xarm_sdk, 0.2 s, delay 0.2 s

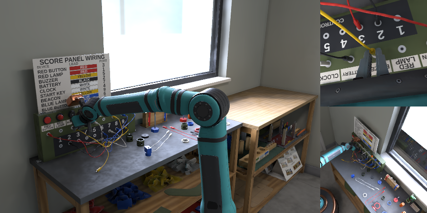R 797 257 999, 77 11 -63, -14 99 0, 11. Camera -524 739 1508, 76 -58 -28, -61 -80 1
arm.set_servo_cartesian([797.2, 257.1, 999.3, 179.9, 51.0, -171.7])
arm.set_gripper_position(82)

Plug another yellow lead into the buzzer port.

arm.set_servo_cartesian([816.8, 259.9, 999.8, 179.9, 50.7, -171.8])
arm.set_gripper_position(0)
